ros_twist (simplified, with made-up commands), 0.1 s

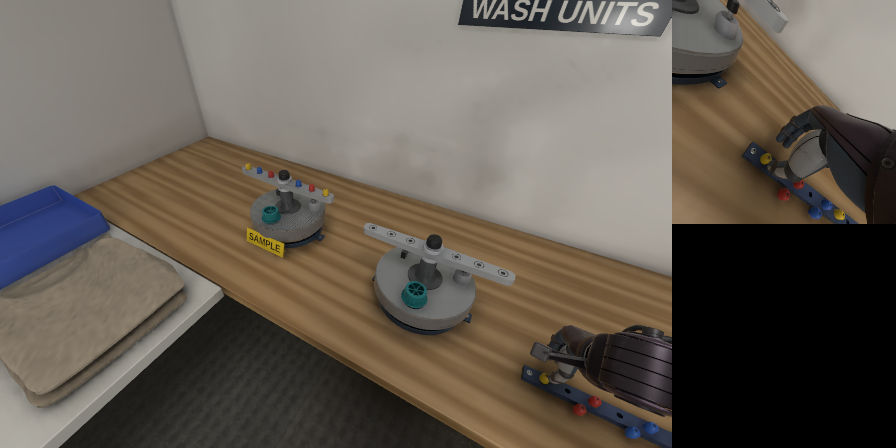R 504 -137 54, 0 0 -100, 100 0 0, 26, tips 12 20 105, 19 59 105, 5 59 105, -8 34 55, -18 33 50. Base. Camera 124 42 537, 66 40 -63, 52 -85 0

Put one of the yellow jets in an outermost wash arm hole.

twist: {linear: {x: 0.000, y: 0.000, z: -0.077}, angular: {x: 0.00, y: 0.00, z: 0.00}}
gripper: {position: 0.026}
thumb: {thumb_x: 0.000, thumb_y: 0.000, thumb_z: 0.000}
index: {index_x: 0.000, index_y: 0.000, index_z: 0.000}
middle: {middle_x: 0.000, middle_y: 0.000, middle_z: 0.000}
ring: {ring_x: 0.000, ring_y: 0.000, ring_z: 0.000}
little: {little_x: 0.000, little_y: 0.000, little_z: 0.000}
cmd_vel: {linear: {x: 0.000, y: 0.000}, angular: {z: 0.00}}
